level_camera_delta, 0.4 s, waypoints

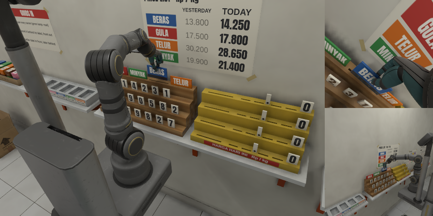R -68 473 997, 3 100 5, 57 -6 82, 0, tips 13 30 104, 14 45 106, 5 37 60. Base. Camera 1585, -5 57 82, 100 9 0

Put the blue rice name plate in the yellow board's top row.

R634475404500500499500t500502500i500497499m500500500
